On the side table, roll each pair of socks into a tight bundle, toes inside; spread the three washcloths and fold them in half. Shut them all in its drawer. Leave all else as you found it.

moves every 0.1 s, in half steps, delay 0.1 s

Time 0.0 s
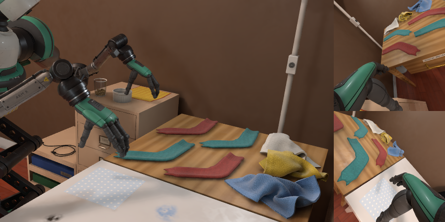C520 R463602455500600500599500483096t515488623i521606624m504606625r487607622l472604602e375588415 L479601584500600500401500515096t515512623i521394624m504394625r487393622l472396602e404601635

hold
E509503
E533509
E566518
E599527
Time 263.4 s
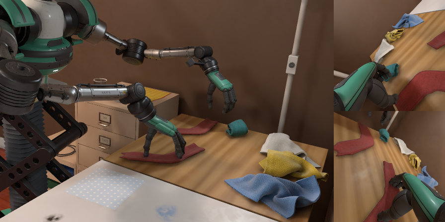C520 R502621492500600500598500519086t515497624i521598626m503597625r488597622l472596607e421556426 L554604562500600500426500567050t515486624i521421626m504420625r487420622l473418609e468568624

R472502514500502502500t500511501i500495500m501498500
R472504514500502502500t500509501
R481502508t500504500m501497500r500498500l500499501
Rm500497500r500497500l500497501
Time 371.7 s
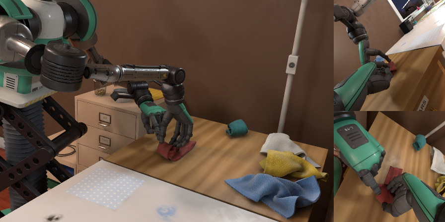C520 R507615499472592474569538562037t515521624i521573625m504573625r487574622l472576609e441548442 L496621519521590462455544578000t533422595i528391621m505459564r490463559l478462554e433593629

R485500489520500479500t500492500i500508500m500507500r500507500l500507500 L496490509
R488504490520500479500t500497500i500503500m500503500r500503500l500502500 L496490511
R491506494520500479500t500492500i500507500m500507500r501507500l500507500 L497490515
R493510495520500479500t500497500i500502500m500503500r501503500l500503500 L497490517
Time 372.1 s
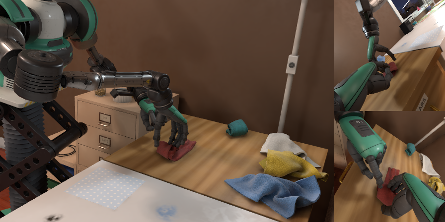C520 R504615497490599490574514566051t515514624i521580625m504580625r487581622l472582609e428552430 L496619522522590462455544578000t533422595i528391621m505459564r490463559l478462554e433591632

R495510497522498477500t500495500i500505500m500505500r500505500l501503500 L497490517
R495510497522498477500l500502500 L499490516
R495510495522500477500 L499488516
R495512495522500477500t501498500r500501500l500502500 L500488518
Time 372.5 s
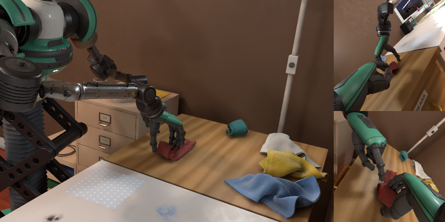C520 R504617497507600506574491567062t514509624i521585625m504585625r487586622l472588609e419556425 L495617525522590462455544578000t533422595i528391621m505459564r490463559l478462554e433589636

R495512497520500479500i500501500e464510485 L498490519
R496508499515500485500t500499500e475504489 L499492515
R498504498509500492500
hold
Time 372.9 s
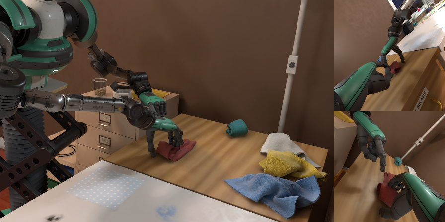C520 R504619496520596518571473565064t515507624i521586625m504586625r487586622l472589609e413557422 L495615529522590462455544578000t533422595i528391621m505459564r490463559l478462554e432586639

hold
R502506502500500500500t500502500i500498500m500499500r500498500l500499500
R502506502502500498500t500505500r500494500l500493500
R503506504503500495500t500510500i500495500m501497500
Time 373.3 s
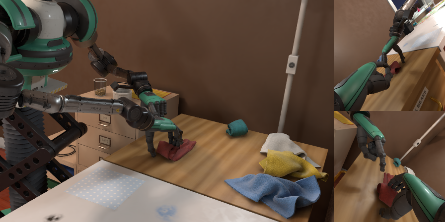C520 R504619497521596519571472564063t515507624i521585625m504585625r487585622l473588610e413557422 L495615529522590462455544578000t533422595i528391621m505459564r490463559l478462554e432586639

R503506504504500497500t500511500i500495500r500495500
R505506503504500497500t501514499i500493500m500495499r500496500l500497500
R505504505504500497500t500509499i500494499m500495499r500495500l500496500
R503502505504500497500t500510498i500492499m500493499r500494500l500494500
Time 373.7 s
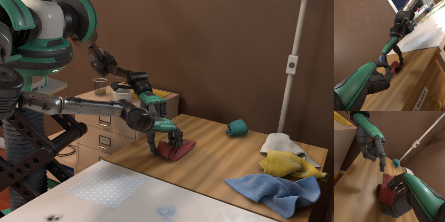C520 R505619497523595521570469564044t516521624i521579625m504581625r487579622l473581609e413558423 L495615529521590462455544578000t533422595i528391621m505459564r490463559l478462554e432587639

R503500504503500495500t500509498i500492499m500493499r500494500l500494500
R503498504t500508499i500493500m500494500r500495500l500495500
R505498503502500498500t500506499i500495500m500495500r500495500l500495500
R505498503504500497500t500505499i500495499m500495500r500496500l500496500
